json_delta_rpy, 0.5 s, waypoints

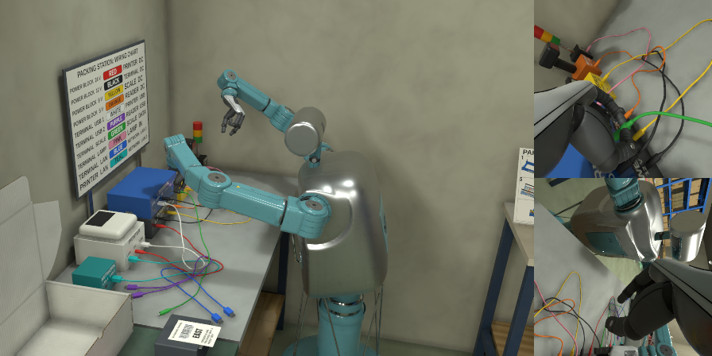R 519 -267 294, 28 50 -82, -87 50 0, 15, tips 15 26 124, 15 68 125, 6 44 74. L 634 -9 123, 15 19 -97, -4 98 19, 0, tips 18 -35 106, 20 -56 109, 7 -44 63. Base. Camera -8 1701 974, 17 -90 -40, -98 -20 4

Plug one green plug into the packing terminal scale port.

{"right": {"position": {"x": 0.1, "y": 0.2, "z": -0.2}, "grip": 0.16, "thumb": {"thumb_x": 0.0, "thumb_y": 0.1, "thumb_z": 0.0}, "index": {"index_x": -0.2, "index_y": -0.6, "index_z": -0.4}, "middle": {"middle_x": 0.0, "middle_y": 0.1, "middle_z": 0.2}}, "left": {"position": {"x": 9.1, "y": -10.5, "z": -15.9}, "rotation": {"roll": 0.0, "pitch": -0.5, "yaw": -0.5}, "thumb": {"thumb_x": 1.0, "thumb_y": -7.5, "thumb_z": -3.3}, "index": {"index_x": 0.7, "index_y": 7.4, "index_z": -4.2}, "middle": {"middle_x": 0.0, "middle_y": 0.0, "middle_z": -0.1}}}
